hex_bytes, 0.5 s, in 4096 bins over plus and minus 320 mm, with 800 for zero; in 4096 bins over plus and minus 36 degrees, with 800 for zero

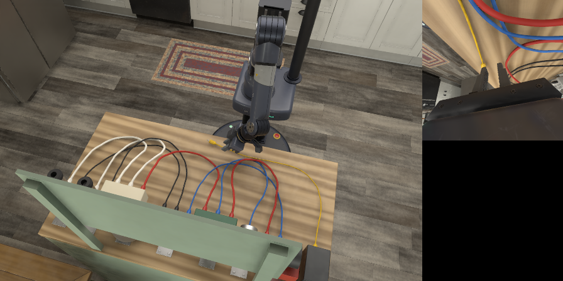R 49 1214 757, -51 85 16, -27 1 -96, 24. Base. Camera 1288, -1 84 54, 100 1 0

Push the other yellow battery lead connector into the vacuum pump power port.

6ED72591C92E7E0A19C92800800800
